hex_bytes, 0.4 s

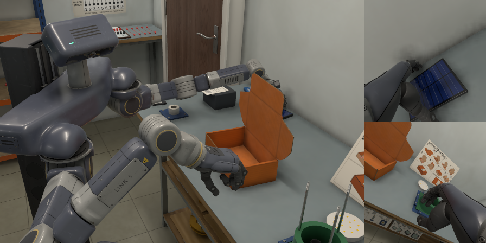R 96 524 666, 20 98 7, 91 -21 34, 29, tips 15 25 124, 24 69 125, 6 69 125, -10 40 66, -21 39 60. L 401 713 1455, 0 100 0, -84 0 -54, 96, tips 15 28 114, 21 -120 116, 4 -120 117, -13 -122 112, -29 -117 92. Base. Camera 727, 0 47 88, 100 0 0

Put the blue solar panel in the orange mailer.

800800800800800800B0C8008008008008008008008008008008008008008008007FC7F08018008008000007FE7C98167FF8AD83D8018B28268018B082E803889862800800800
